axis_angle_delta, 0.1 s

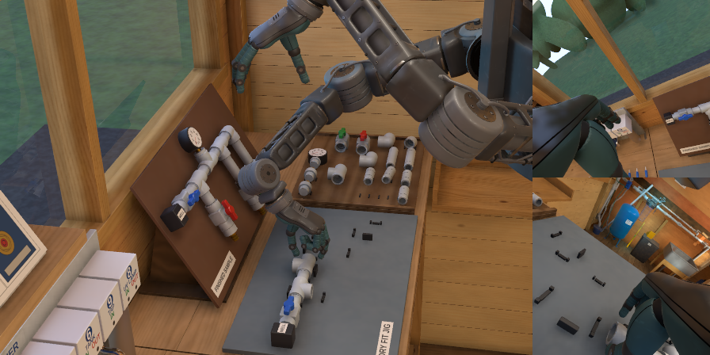R 487 -45 50, 1 1 -100, -94 34 0, 26, tips 15 18 124, 15 75 125, 6 44 74, -10 40 66. L 566 143 554, 0 0 -100, -100 0 0, 96, tips 15 12 123, 21 -106 124, 4 -106 125, -13 -107 122. Base. Camera 686 1536 1107, -6 -88 -47, -99 10 -5

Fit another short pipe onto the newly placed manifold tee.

right position: -0.3 -0.4 3.3; rotation: -0.38 0.92 -0.03 0.1; gripper: 2.6; thumb: 0.0 0.0 0.0; index: 0.0 0.0 0.0; middle: 0.0 0.0 0.0; ring: 0.0 0.0 0.0
base: 0.0 0.0 0.0
